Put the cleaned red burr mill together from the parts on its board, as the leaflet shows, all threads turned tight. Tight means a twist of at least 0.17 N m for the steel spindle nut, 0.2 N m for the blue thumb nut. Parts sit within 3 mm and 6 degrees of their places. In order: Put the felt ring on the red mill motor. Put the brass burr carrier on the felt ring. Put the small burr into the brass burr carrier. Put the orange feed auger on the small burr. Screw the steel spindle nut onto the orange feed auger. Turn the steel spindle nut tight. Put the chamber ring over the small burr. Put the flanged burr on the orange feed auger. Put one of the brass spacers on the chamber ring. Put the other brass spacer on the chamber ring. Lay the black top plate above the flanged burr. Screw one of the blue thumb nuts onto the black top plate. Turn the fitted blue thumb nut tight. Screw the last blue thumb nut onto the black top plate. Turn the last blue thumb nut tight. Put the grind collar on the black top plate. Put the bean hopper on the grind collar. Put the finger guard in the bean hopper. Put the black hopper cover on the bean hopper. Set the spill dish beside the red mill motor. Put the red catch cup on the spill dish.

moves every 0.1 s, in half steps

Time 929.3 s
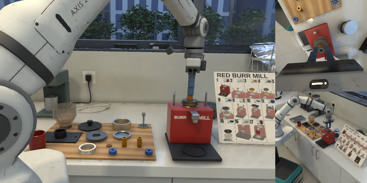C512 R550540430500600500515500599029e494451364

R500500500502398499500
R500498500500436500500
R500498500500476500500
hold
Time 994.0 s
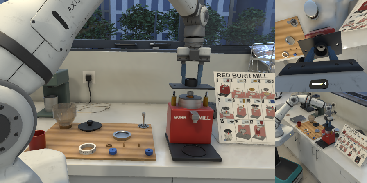C512 R550531430500600500599500485044e492448362

R501518502
R501520502
R500518500
R499518498
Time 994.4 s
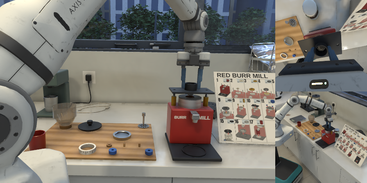C512 R550536431500600500599500485044e493449363

R500520500
R500520500
R500516500
R500510500
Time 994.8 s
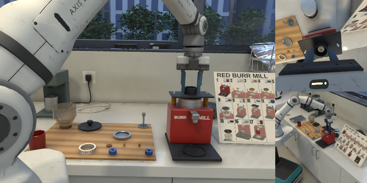C512 R550539431501600500599499485044e493450364

hold
hold
R499488498
R499470498
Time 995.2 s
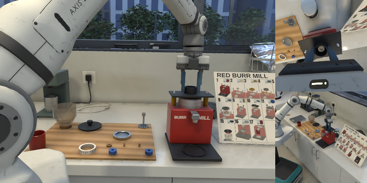C512 R550538430500600500599500485044e493450364

R500458500
R500460500
R500476500
hold
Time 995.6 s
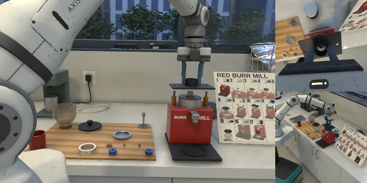C512 R550531430500600500599500485044e492448363

hold
hold
R500508500
R499518498
R497520500
